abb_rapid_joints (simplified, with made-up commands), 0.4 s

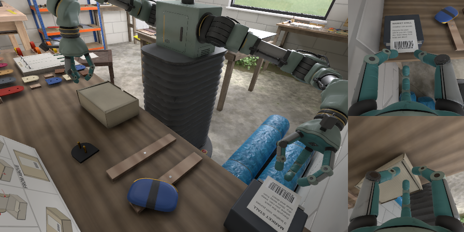R joints 113 14 -115 81 -92 89 0, 552 -54 921, 3 0 -100, -84 -54 -3, 30, tips 0 -23 147, 20 12 147, -20 11 147. L joints 120 116 -111 92 -91 59 -110, 367 682 892, 80 -5 -60, 25 -88 40, 41, tips 0 29 147, 25 -14 146, -25 -14 146. Torso joints 261. Base. Camera 768 664 1242, -59 -55 -59, -71 70 6
T_ROB_R: MoveAbsJ [112.8,13.9,-114.9,81.2,-92.3,89.0,0.4], v10, fine, tool0;
T_ROB_R: g_MoveTo 30.2;
T_ROB_R: Set_thumb [0.0,-23.1,147.0];
T_ROB_R: Set_index [20.2,11.7,146.6];
T_ROB_R: Set_middle [-19.8,11.4,146.7];
T_ROB_L: MoveAbsJ [120.0,115.5,-110.8,91.6,-91.1,58.6,-109.7], v10, fine, tool0;
T_ROB_L: g_MoveTo 41.0;
T_ROB_L: Set_thumb [0.0,28.5,146.7];
T_ROB_L: Set_index [24.6,-14.1,146.5];
T_ROB_L: Set_middle [-24.7,-14.4,146.4];
Set_torso [260.7];
Set_base [0.0,0.0,0.0];

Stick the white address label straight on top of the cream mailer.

T_ROB_R: g_MoveTo 29.8;
T_ROB_R: Set_index [20.2,11.7,146.7];
T_ROB_R: Set_middle [-19.8,12.0,146.6];
T_ROB_L: MoveAbsJ [120.4,115.0,-112.1,91.2,-90.8,57.3,-109.4], v20, fine, tool0;
T_ROB_L: g_MoveTo 41.7;
T_ROB_L: Set_thumb [0.0,28.9,146.8];
T_ROB_L: Set_index [24.9,-14.2,146.6];
T_ROB_L: Set_middle [-25.0,-14.7,146.4];
Set_base [0.2,0.1,0.0];
